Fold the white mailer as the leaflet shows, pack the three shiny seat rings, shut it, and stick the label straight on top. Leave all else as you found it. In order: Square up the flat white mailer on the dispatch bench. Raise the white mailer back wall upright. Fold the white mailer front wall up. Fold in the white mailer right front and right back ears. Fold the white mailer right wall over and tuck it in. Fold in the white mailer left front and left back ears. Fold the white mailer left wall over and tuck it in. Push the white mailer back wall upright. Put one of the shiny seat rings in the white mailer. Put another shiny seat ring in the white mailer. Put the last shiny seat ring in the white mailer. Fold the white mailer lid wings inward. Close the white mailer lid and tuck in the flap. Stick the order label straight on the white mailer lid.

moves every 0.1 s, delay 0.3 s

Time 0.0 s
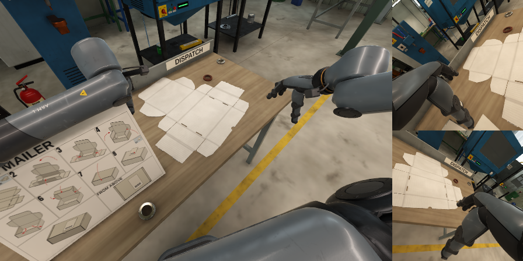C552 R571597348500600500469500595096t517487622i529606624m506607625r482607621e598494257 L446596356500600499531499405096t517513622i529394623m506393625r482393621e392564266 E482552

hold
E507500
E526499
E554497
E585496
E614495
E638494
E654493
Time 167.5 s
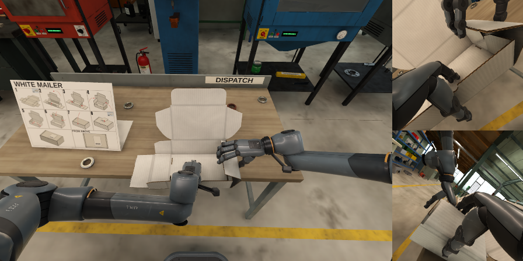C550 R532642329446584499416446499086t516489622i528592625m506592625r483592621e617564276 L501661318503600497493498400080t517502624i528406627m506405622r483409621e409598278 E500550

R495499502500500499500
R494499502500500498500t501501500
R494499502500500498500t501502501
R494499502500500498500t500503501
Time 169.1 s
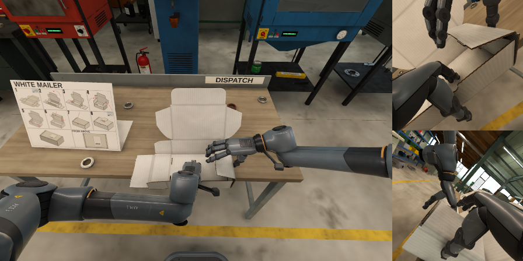C550 R526641329453588500412453499096t517487621i529606623m506607624r482606621e616562278 L501661318503600497493498400080t517502624i528406627m506405622r483409621e409598278 E500550

Rt500504501
Rt500505501
hold
hold
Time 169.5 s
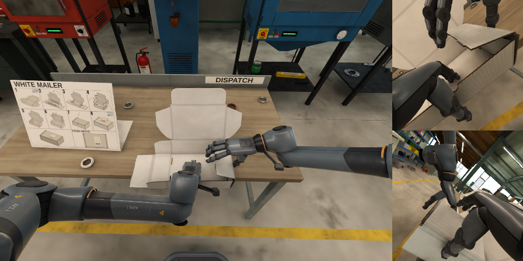C550 R526641329453588500412453499096t517488622i529606623m506607624r482606621e616562278 L501661318503600497493498400080t517502624i528406627m506405622r483409621e409598278 E500550

hold
Rt500501500
hold
hold
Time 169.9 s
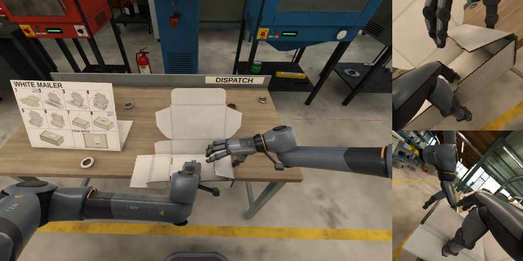C550 R526641329453588500412453499096t517491622i529606623m506607624r482606621e616562278 L501661318503600497493498400080t517502624i528406627m506405622r483409621e409598278 E500550

Rt500502500
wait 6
Rt500502501
hold
hold
hold
R500502502
hold
hold
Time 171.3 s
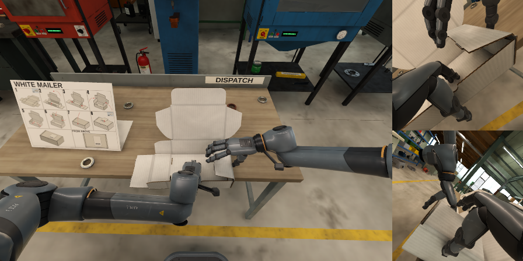C550 R526641329453588500412453499096t517491622i529606623m506607624r482606621e616562278 L501661318503600497493498400080t517502624i528405627m506405622r483409621e409598278 E500550

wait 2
Rt500501500
hold
R500502502499500500500
hold
Rt501501500
R500501502500500500500
R501500502500500503500t500507502i499491501m500494500r501494500
R504497502500500510500t500506502i499485501m500489500r501489500
R507496501499500515500i499485501m500487500r501488500
R508496501499500516500t500504501i499488500m500488500r501488500
R508499502500500514500t500503500i499488500m500488500r501487500
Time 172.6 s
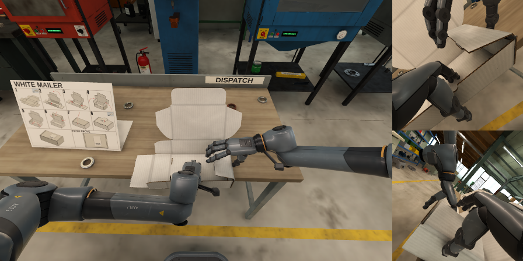C550 R526640329450587500413450499095t517492622i529601624m506604624r482603621e617563277 L501661318503600497492498400080t517502624i528405627m506405622r483409621e409598278 E500550

R507501502500500510500t500502500i500495500m500488500r501488500
R505503502500500505500i500495500m500490500r500495500
R503504502499500502500i500497500m500495500r500495500
R502504502t500505501i500498500m500501500r500495500
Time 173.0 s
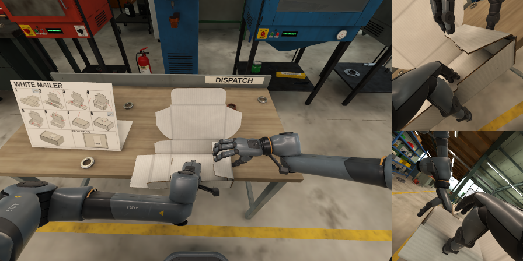C550 R529638329434575499425434499077t517494623i527586625m506590624r484589621e617568275 L501661318503600497493498400080t517502624i528405627m506405622r483409621e409598278 E500550

R502504502t500510502i500497500m500501500
R503504503
R503504503t500509501i500497500m500498500r500498500
R502504502r500498500
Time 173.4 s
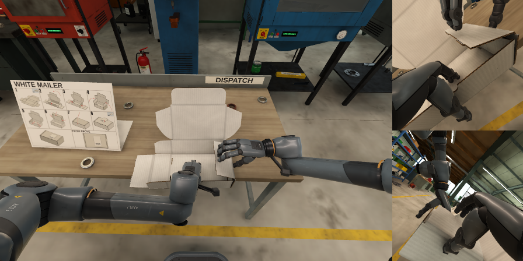C550 R530639329431572499428431499070t517495623i527581625m506582624r484581621e617570274 L501661318503600497493498400081t517502624i528405627m506405622r483409621e409598278 E500550

R502504502
R502504502t500504500i500498500m500499500r500498500
R502504502t501504500m500498500r500498500
R502504502500500499500i500498500r500498500
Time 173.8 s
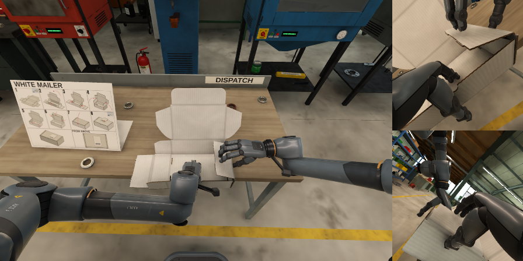C550 R531640329431572499428431499061t517503624i526578625m506581624r485578621e616570274 L501661318503600497493498400081t517502624i528405627m506405622r483409621e409598278 E500550

R502504503500500498500t500504500i500498500m500497500r500497500
R501504503500500495500i500497500r500497500
R500504502500500493500t500504500i500497500m500497500r500497500
R499504502500501491500t500504500i500496500m500497500r500497500
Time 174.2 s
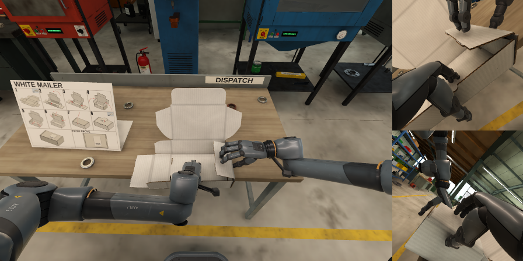C550 R532641329431572499428431499055t517506624i526576625m506580624r485575621e616570274 L501661318503600497493498400081t517502624i528405627m506405622r483409621e409598278 E500550

R498505502499501488500t500504499r500497500
R498505503500500486500t500505499i500500499m500501499r499508500
R497505503500500486500t500502499i500505499m500504500 Lt500501500m500498502r499494500
R498506503500500488500t500501500i501506500
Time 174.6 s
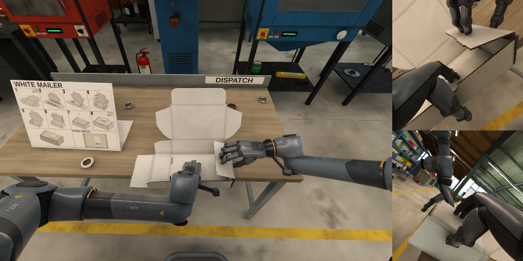C550 R532642329438579500421438499050t517510624i526576625m506577624r485572621e617568274 L501661318503600497493498400081t517502624i528405627m506405622r483409621e409598278 E500550

R498507502499500493500m500504501
Ri500505501m500503501 Lt500499500i500497498
R497507502500500498500 Lt500497501i500498499m500500503
Rm500502501 Li500498499
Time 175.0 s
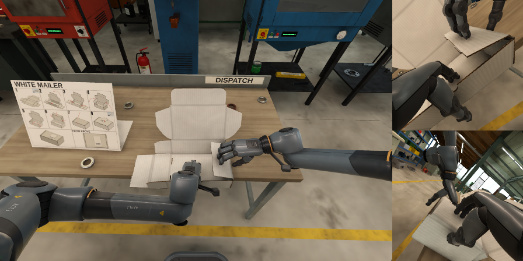C550 R532642329453588500412453499049t517514623i526578624m506579624r485579621e617562277 L500661318503600497493498400082t517503624i528404627m506404622r483405621e409598278 E500550

R500502503499500500500 L500502503499500500500t500496500m500504502r501506500
Lm500504502
Ri500499500m500501501
hold
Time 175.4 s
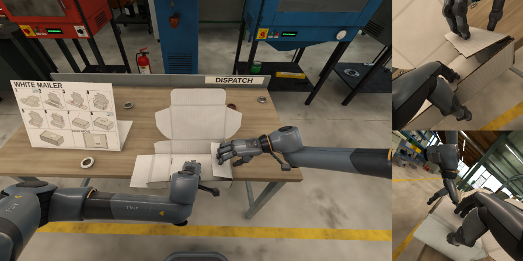C550 R532642329455589500411455499051t517513624i527580625m506581624r484580621e617561277 L500661318503600498493498400080t517501625i528405627m506404623r483403621e409598278 E500550

Ri500497500 Li500496498m500502501r500501500
Rm500500501 Lt500501500m500502501
L499504499t500502500i501495498
R497507501500500497500 L499510497495501499500m500501501
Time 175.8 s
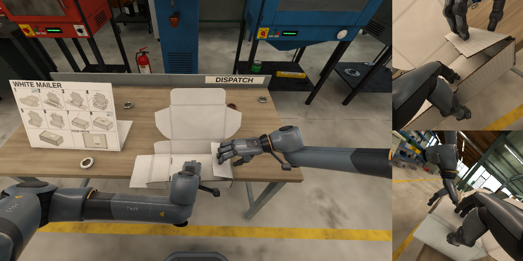C550 R532642329454589499411454499052t517513624i527582625m506581624r484580621e617561276 L500660318502600499493499400075t517498624i528406627m506406624r483409621e409598277 E500550

R495510501500500494500 L499516496492501499500t500502500
R496511501500500494500 L499517496492501500500
R497511502 L499516497493501500500
hold
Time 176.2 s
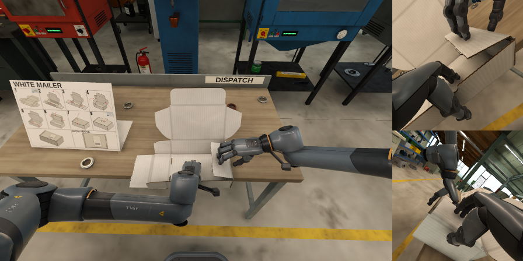C550 R532642329456590500410456499050t517513624i527580625m506580624r484580621e617560277 L500661319503600497493498400078t517500624i528406627m506406623r483409621e409598278 E500550

L499516497
hold
Rm500499501 Lt500499500
hold
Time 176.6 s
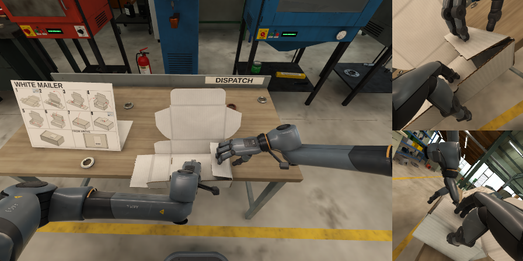C550 R531643330458591500409458499051t517513624i527580625m506581625r484580621e617560278 L500661319503600497493497400081t517502624i528405627m506404622r483409621e409598278 E500550

R501506503499500502500m500498501
R504502504499500507500
R506499504499499511500m500498501
R508498504499499513500 Li500497498
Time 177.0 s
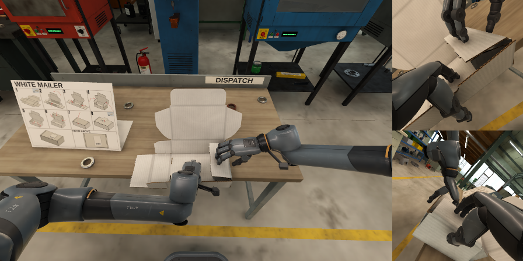C550 R531643330458591500409458499051t517513624i527580625m506582624r484580621e617561278 L500661319503600498493498400082t517503624i528404626m506404622r483409621e409598278 E500550

R507499503500500512500 Lt500494501i500499499m500504502
R504500502500500508500 L499516498t500487501i500503499m500506502
R502501502500500504500 L499516499t500480501i500507500m500508502
Rm500500499 L499516499t500483500
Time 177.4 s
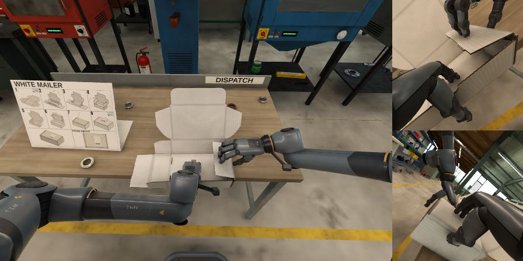C550 R533642330445584499416445498050t517513624i527580625m506579625r484580621e617565276 L501661318503600497493498400081t517503624i528405627m506405622r483409621e409598277 E500550

R499502502 Li500508500m500508502r500503500
R497501502499500500500t500502500m500501499 L499517497t500497499m500507501r500505500
R495501502 Lt500501499i500505499
R494501502500500499500 Lt500503500i500503500m500505502
